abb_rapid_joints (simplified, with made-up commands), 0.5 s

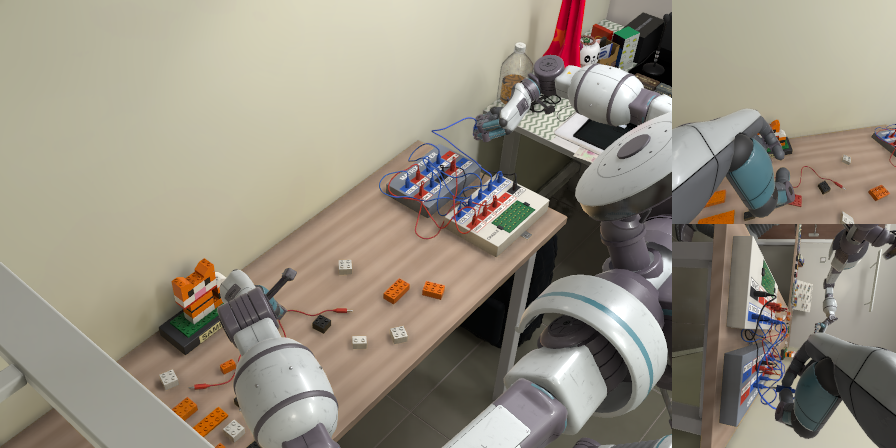R joints 77 70 -51 72 -31 73 23, 767 -495 127, 73 48 -49, -50 86 9, 0, tips 24 45 133, 27 70 136, 9 56 79. L joints 82 91 -49 114 107 -47 30, 638 399 277, 0 -58 -82, -100 0 0, 6, tips 24 -40 133, 26 -77 135, 9 -55 93. Torso joints 422. Camera -244 1157 1560, 50 -54 -68, -74 -67 -1
T_ROB_R: MoveAbsJ [76.6,69.6,-51.1,72.3,-31.3,73.2,23.3], v10, fine, tool0;
T_ROB_R: g_MoveTo 0.0;
T_ROB_R: Set_thumb [23.7,44.9,133.3];
T_ROB_R: Set_index [27.1,69.6,135.8];
T_ROB_R: Set_middle [8.9,55.8,78.6];
T_ROB_L: MoveAbsJ [82.0,90.8,-48.6,114.4,106.9,-46.5,30.4], v10, fine, tool0;
T_ROB_L: g_MoveTo 5.7;
T_ROB_L: Set_thumb [23.9,-39.7,133.0];
T_ROB_L: Set_index [26.3,-77.0,135.1];
T_ROB_L: Set_middle [8.9,-54.6,92.8];
Set_torso [422.4];

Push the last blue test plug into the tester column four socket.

T_ROB_R: MoveAbsJ [74.2,67.9,-51.0,68.5,-31.2,74.4,19.3], v100, fine, tool0;
T_ROB_R: Set_thumb [24.7,51.9,130.3];
T_ROB_R: Set_index [28.1,62.6,131.8];
T_ROB_R: Set_middle [8.9,55.8,78.1];
T_ROB_L: g_MoveTo 6.1;
T_ROB_L: Set_thumb [23.8,-39.1,132.9];
T_ROB_L: Set_index [26.1,-76.8,134.9];
T_ROB_L: Set_middle [8.8,-54.6,92.9];
